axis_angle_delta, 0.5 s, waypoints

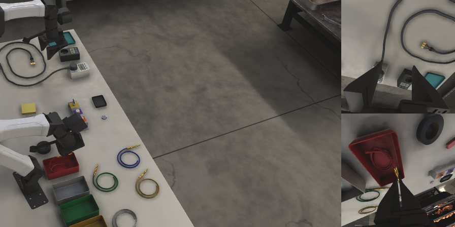R 227 -267 870, 35 17 -92, 15 96 24, 6. L 397 295 928, 1 -1 -100, 2 100 -1, 75. Camera -201 -1339 2286, 47 53 -71, 81 -57 12

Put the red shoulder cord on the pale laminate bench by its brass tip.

right position: 0.6 0.2 18.3; rotation: 0.17 -0.99 -0.02 17.3; gripper: 0.0
